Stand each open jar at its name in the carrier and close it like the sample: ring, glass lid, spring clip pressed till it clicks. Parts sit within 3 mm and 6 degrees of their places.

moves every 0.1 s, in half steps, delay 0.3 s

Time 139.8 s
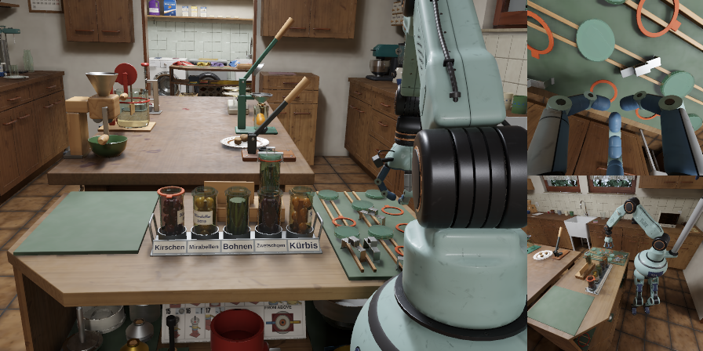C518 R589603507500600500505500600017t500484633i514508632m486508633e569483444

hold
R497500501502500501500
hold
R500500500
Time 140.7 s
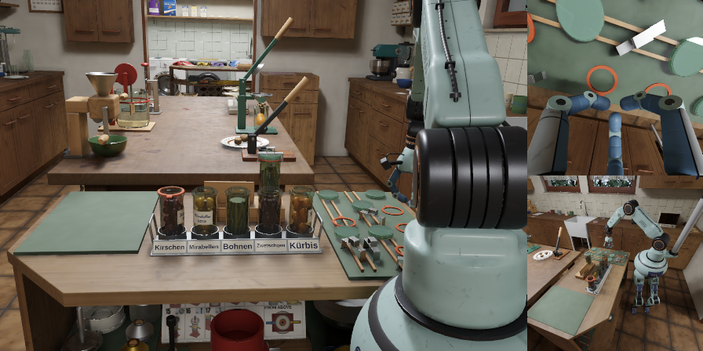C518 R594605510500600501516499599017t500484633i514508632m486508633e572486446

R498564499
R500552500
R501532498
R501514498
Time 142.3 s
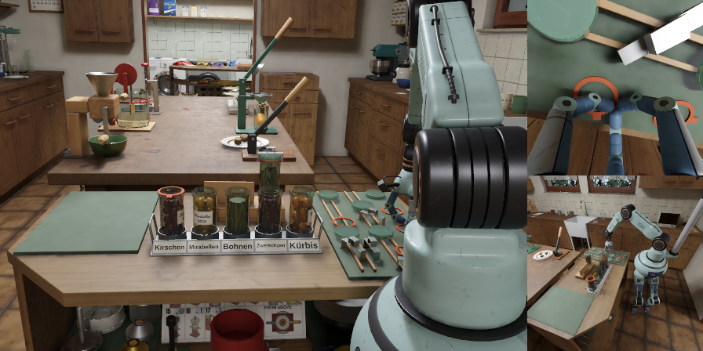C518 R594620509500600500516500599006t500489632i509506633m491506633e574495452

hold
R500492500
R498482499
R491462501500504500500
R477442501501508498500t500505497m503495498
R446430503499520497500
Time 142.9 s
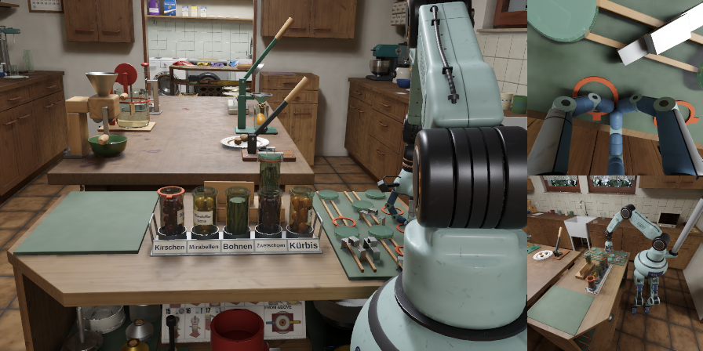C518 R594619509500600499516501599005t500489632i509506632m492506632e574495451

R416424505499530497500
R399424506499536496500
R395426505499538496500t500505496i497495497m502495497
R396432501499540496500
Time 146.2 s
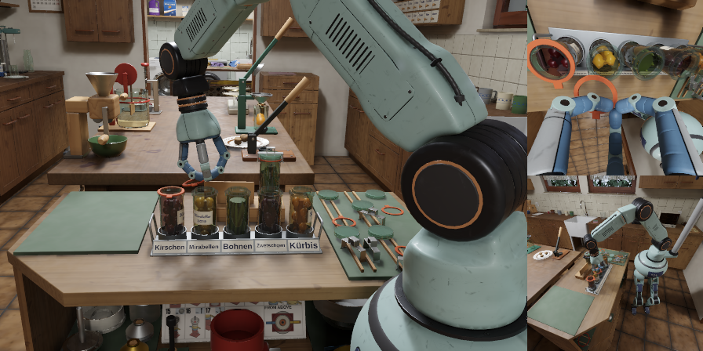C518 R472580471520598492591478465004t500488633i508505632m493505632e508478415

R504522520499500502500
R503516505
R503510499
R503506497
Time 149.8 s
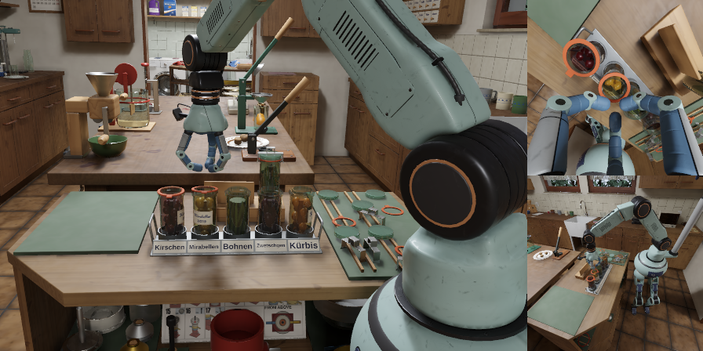C518 R469578482501600500590500544016t500484632i513508633m486508632e513476418

hold
hold
hold
hold
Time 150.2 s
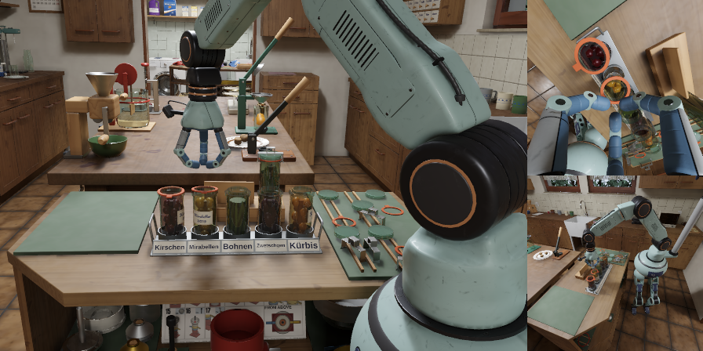C518 R468576482500600500581500558016t500484632i513508633m486508632e513476417

hold
Rt500489500i511506500m490506500
Rt500483504i521512509m479512509
Rt500478512i524514514m476514514
Rt500481512
Rt500488508
hold
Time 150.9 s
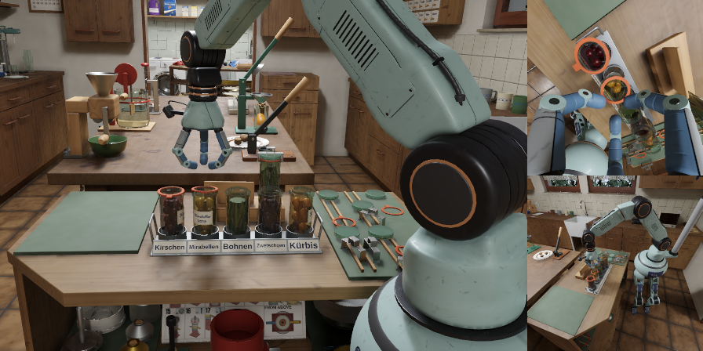C518 R468577482500600500582500558036t500474634i523513635m477513635e513476417

hold
Rt500499500
Rt500499500
hold
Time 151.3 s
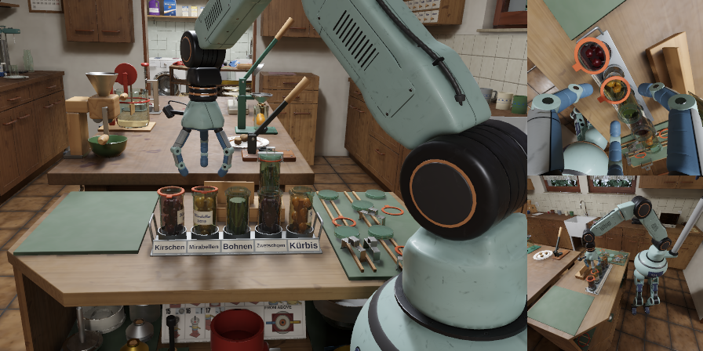C518 R468577482500600500582500558075t500455647i539523647m460523646e513476417

R500508500
R500522500
R500536500
R499546502
R499544502500500500500
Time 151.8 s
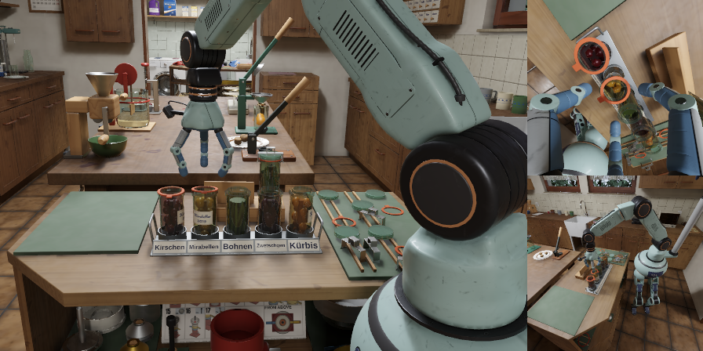C518 R468577482500600500582500558076t500454646i540523647m460523647e513476418

R500534500
R500522500
R502520501
R500514500
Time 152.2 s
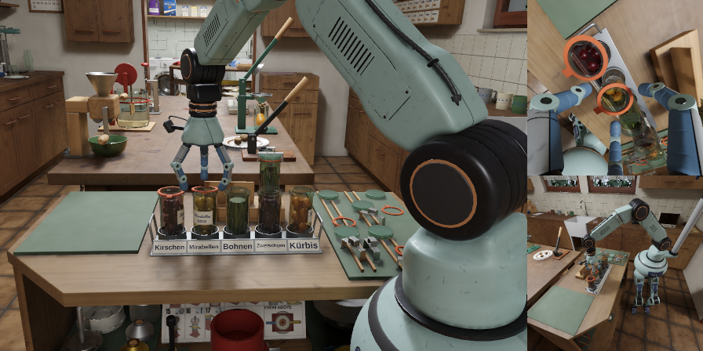C518 R468586482500600500582500558076t500454646i540523647m460523647e511480420

R500506500
hold
R500500500
Rt500505497i496497496m504497497
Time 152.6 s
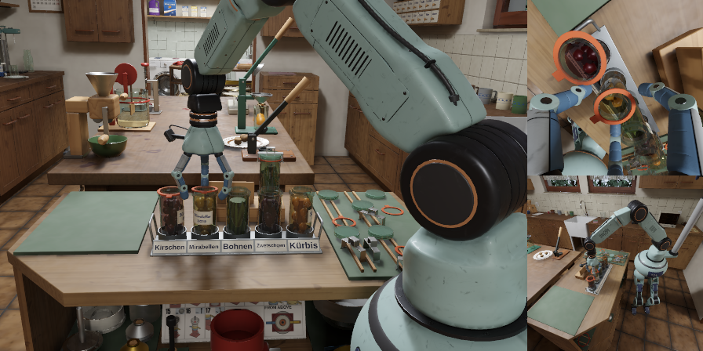C518 R468590482500600500582500558075t500454646i540523647m460523647e510481421

hold
Rt500506494i495497494m505497494
Rt500505494i496498494m504498494
Rt500505494i496498494m500500501
Rt500504495i496498494
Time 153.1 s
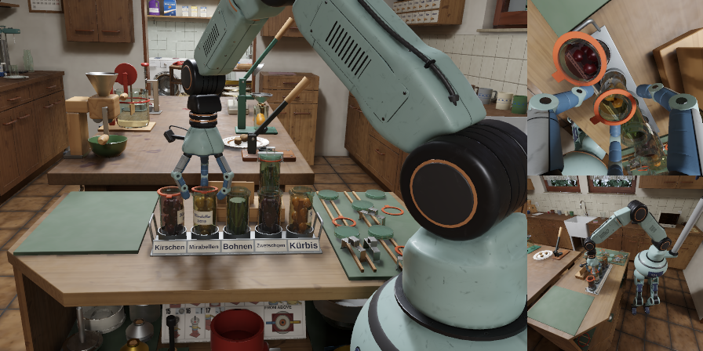C518 R468590482500600500582500558067t500458644i536520644m464521644e510481421

Ri496498495
Ri496498496
Rt500501498i496498498
Rt500502498i496498500
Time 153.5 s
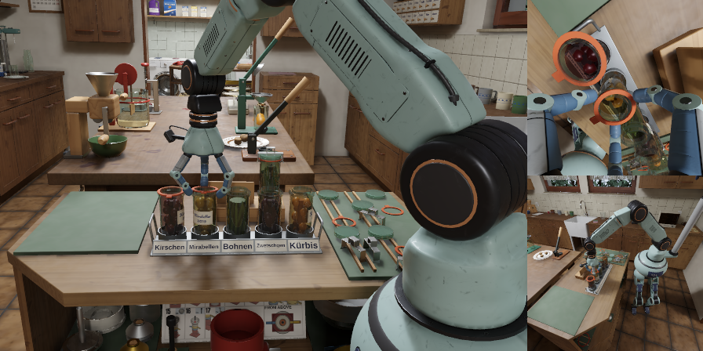C518 R468590482500600500582500558058t500465637i530517636m464521643e510481421

Rt500501501i496497500
Rt500498504i499499499m502499500
Rt500500503i498498498m505497499
hold
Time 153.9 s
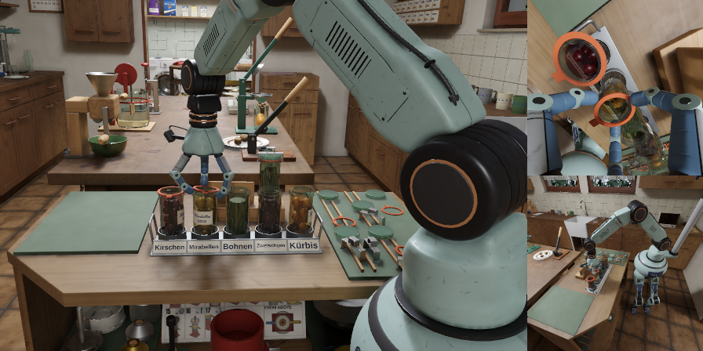C518 R468590482500600500582500558054t500467634i526515633m464521644e510481421

Rt500502499i497498499m504498498
Ri497499499
hold
hold
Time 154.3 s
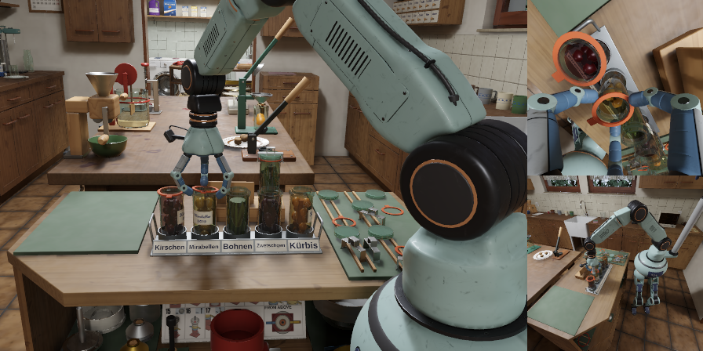C518 R468590482500600500582500558053t500465637i525514632m465520644e510481421

Rt500501500i499499500m502499500
Rt500499500i501500500m500500501
Rt500497503i503501500m498501503
Rt500495506i504502502m496502503
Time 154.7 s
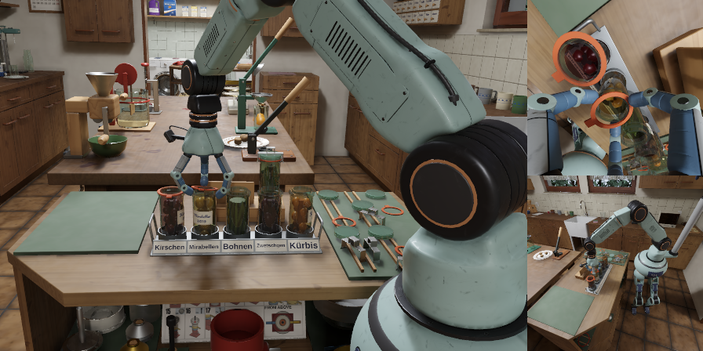C518 R468590482500600500582500558052t500466637i525514632m466520643e510481421

Rt500494508i511507512m494503502
Rt500495505i509506512m497501501
Ri507504508m502499499
Ri502501503
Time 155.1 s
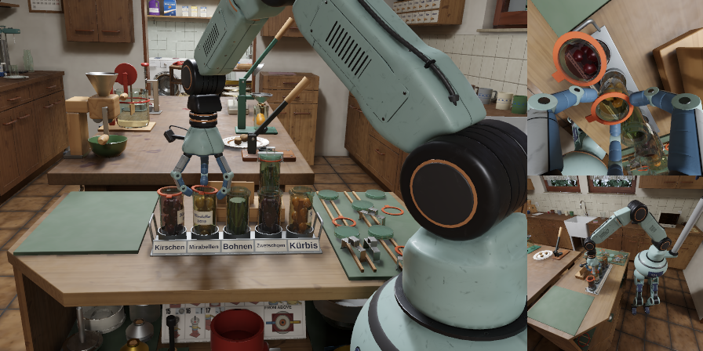C518 R468590482500600500582500558058t500463640i527515633m463521646e510481421

Rt500499500m502499499
hold
hold
hold
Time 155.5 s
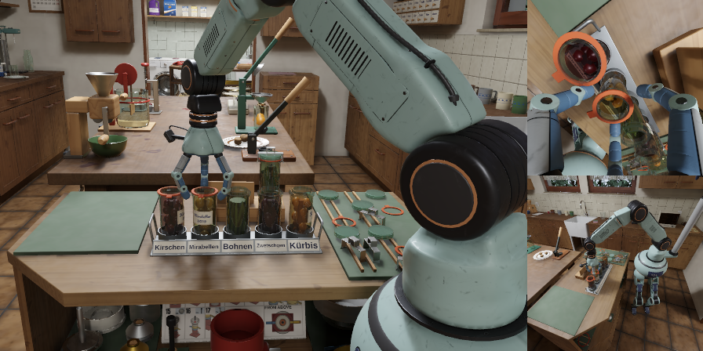C518 R468590482500600500582500558069t500458645i537521645m462522645e510481421

R500488500
R500474500
R500454500
R500442500
R500448500
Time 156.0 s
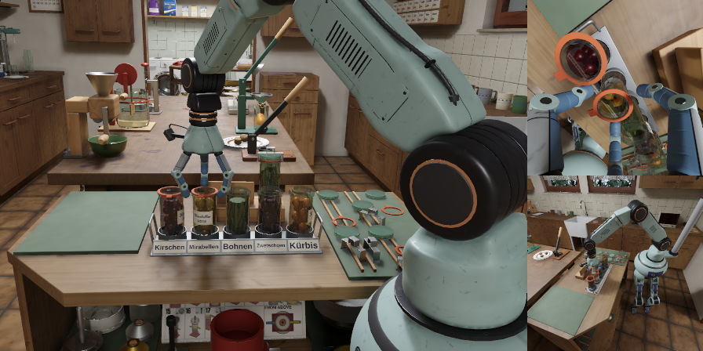C518 R468589482500600500582500558069t500457645i537521645m463521645e510481421

R500466500
R500482500
hold
hold
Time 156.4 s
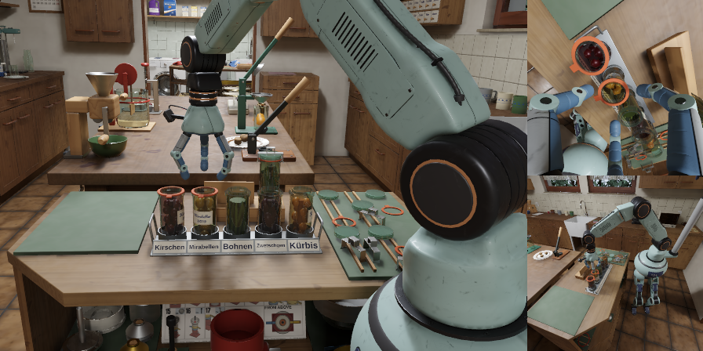C518 R468578482500600500582500558069t500457645i537521646m463521645e512477418

hold
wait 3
R509490503t500506494i490494487m511494487
R523480506t500511490
R557478513500498500500t500511489i491495490m509495490
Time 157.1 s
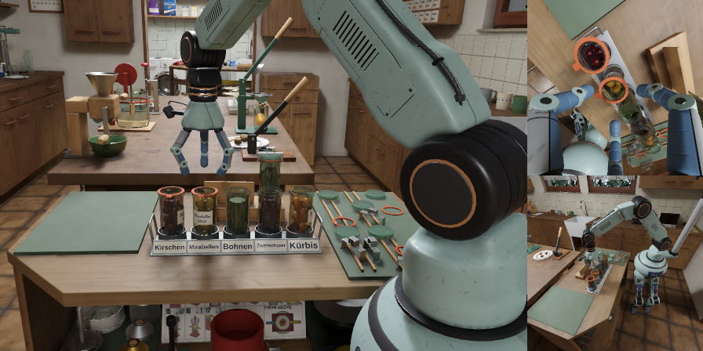C518 R468577482500600500582500558069t500457645i537521645m463521645e513476418

R590482520500496500500t500508493i492495497m508495497
R610488525501496498500i489494499m511494499
R616492526501496498500t500503499i490494500m510494500
R618496527499496497500t500505500i495497500m504497500
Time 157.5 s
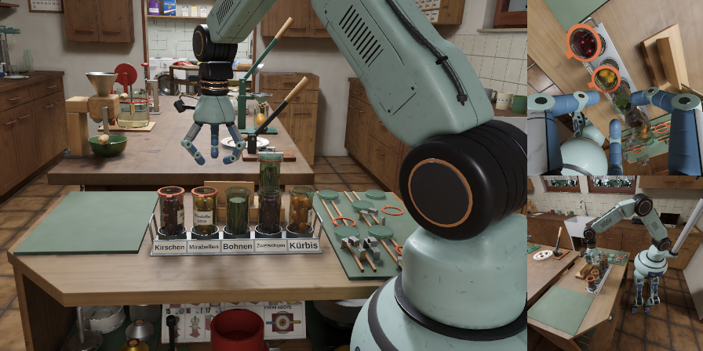C518 R477573484500600500581500559044t500469634i526515633m475515633e516474417

R619500530499496497500t500506500i497498500m503498500
R616504531501496498500t500506500
R616508533501494498500t500505500
R612512536t500505500i499500500
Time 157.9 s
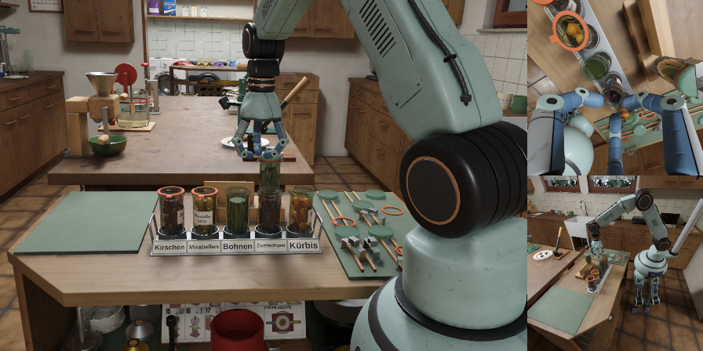C518 R502572490500600500579500561025t500475633i516509633m484509633e527468418

R611518540501496498500t500501499i497499499m502499499
R610524544501496498500t500505497i492495495m508496495
R605528544501496498500t500502499i497498498m503498498
R606534549501496498500t500501501i502501501m498501501
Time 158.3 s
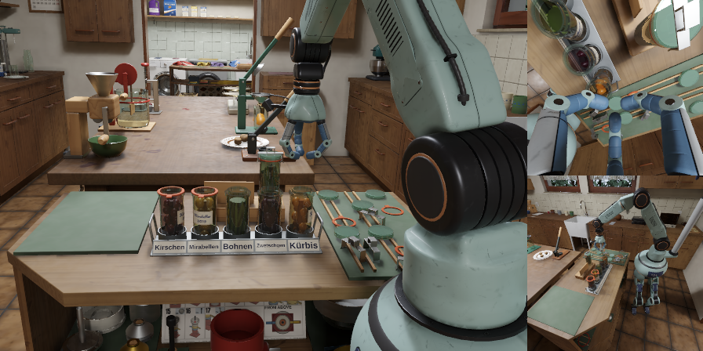C518 R527574497500600500577500564018t500482633i515508633m486508632e537467422

R603538552501496498500
R598542554500496500500m497502502
R595546555500496500500i502501501
R595548557503496499500
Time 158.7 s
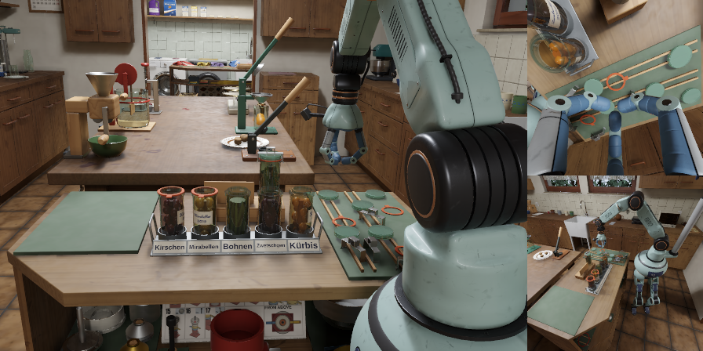C518 R550580507500600500575500566013t500484632i512507631m488507631e547472432

R592550559503496499500
R590552558501496498500
R592552559501496498500
R588550557503496499500
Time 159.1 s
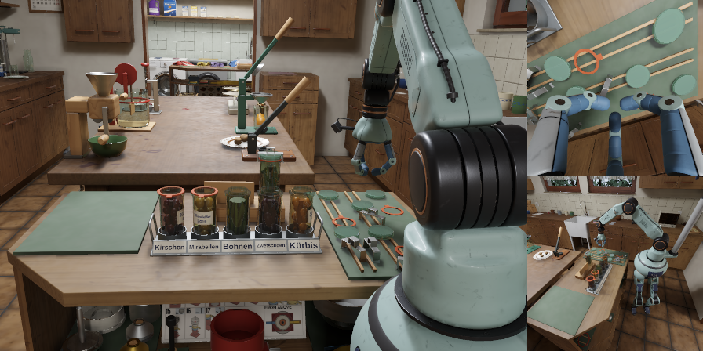C518 R570590519500600499573501569016t500483633i514508632m486508632e558482444

R579546552
R559534539503498499500
R536520525
R517510512
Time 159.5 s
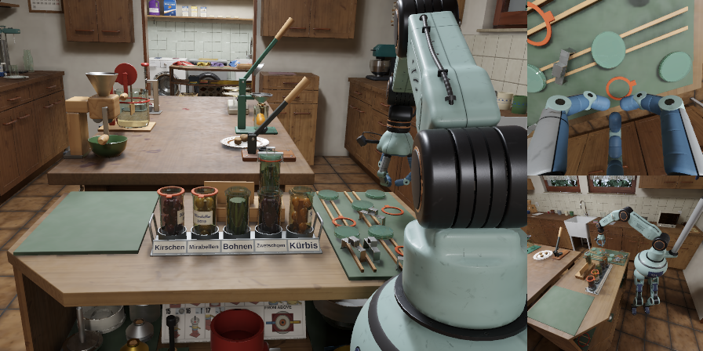C518 R590601532500600499571501571016t500483633i514508633m486508632e570499455

hold
hold
R497498501
hold
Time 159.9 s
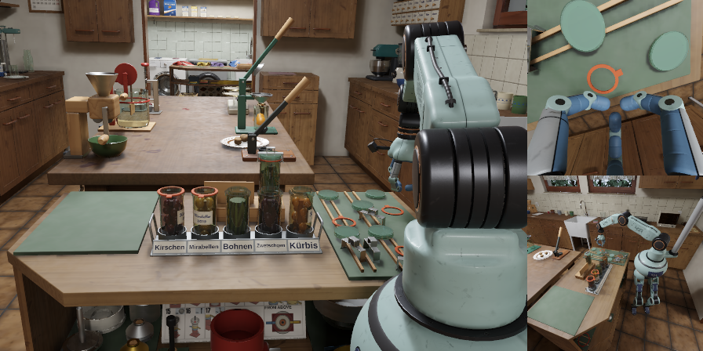C518 R597605536500600500570500571016t500483633i514508633m486508632e576510459

hold
hold
R497516501
R497534501
R497554501
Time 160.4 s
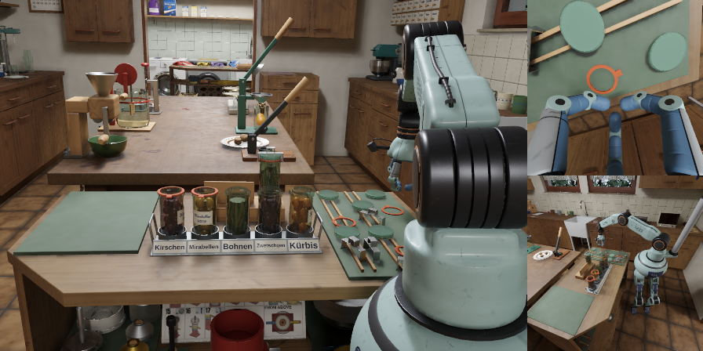C518 R597605536500600500570500571016t500483633i514508633m486508632e576510459

R496564501
R497552501
R500534500
R500514500
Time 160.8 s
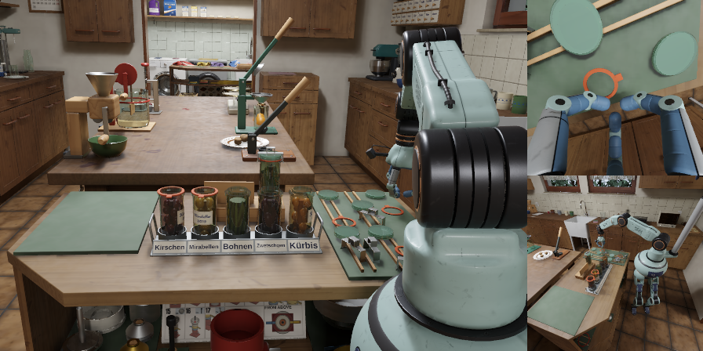C518 R596612537500600500570500571016t500483633i514508633m486508632e576514460

hold
hold
Rt500505500i496498500m504498500
hold
